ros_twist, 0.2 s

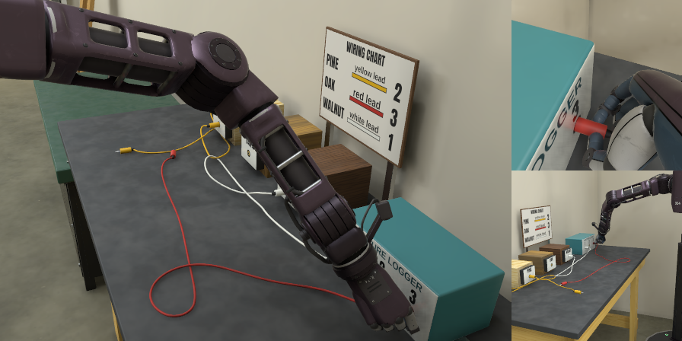R 162 -695 39, 40 -39 -83, -87 -46 -20, 2, tips 11 28 90, 16 49 92, 6 37 53, -8 36 47, -18 35 43. Base. Camera -429 -516 586, 88 7 -46, 8 -100 2

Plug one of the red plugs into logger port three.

twist: {linear: {x: -0.009, y: 0.019, z: -0.001}, angular: {x: 0.00, y: 0.00, z: 0.00}}
gripper: {position: 0.000}
thumb: {thumb_x: 0.002, thumb_y: -0.001, thumb_z: 0.005}
index: {index_x: 0.000, index_y: 0.000, index_z: 0.000}
middle: {middle_x: 0.000, middle_y: 0.000, middle_z: 0.000}
ring: {ring_x: 0.000, ring_y: 0.000, ring_z: 0.000}
little: {little_x: 0.000, little_y: 0.000, little_z: 0.000}
cmd_vel: {linear: {x: 0.000, y: -0.002}, angular: {z: 0.00}}
